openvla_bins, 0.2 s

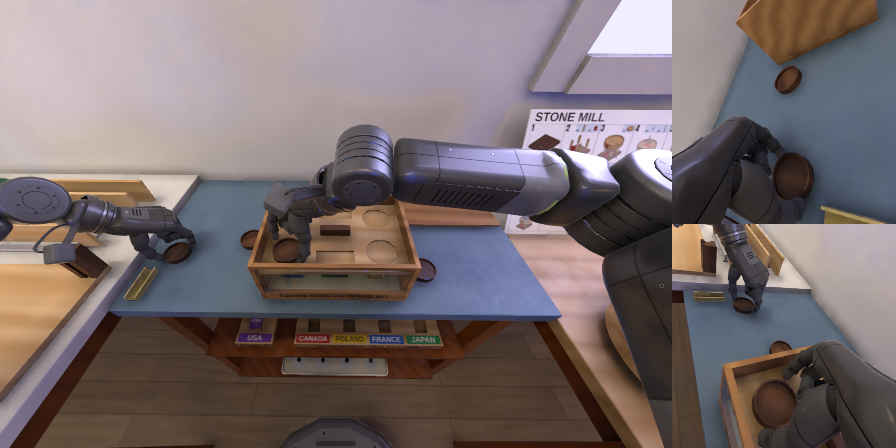R -89 39 413, -19 79 58, -70 -52 48, 43, tips 16 6 125, 15 85 126, 6 44 71, -10 41 61, -21 39 56. L -369 59 516, -5 64 76, -82 41 -40, 32, tips 15 -14 124, 15 -79 125, 6 -44 69, -10 -40 62, -21 -40 56. Base. Head 0 32. Camera 430, 0 -70 -72

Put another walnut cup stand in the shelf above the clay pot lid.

128 119 119 128 128 128 117 128 128 128 128 128 128 128 128 128 128 126 131 128 128 129 129 118 119 128 128 128 46 128 128 128 128 128 128 128 128 126 128 128 126 128 128 127 128 128 128 128 128
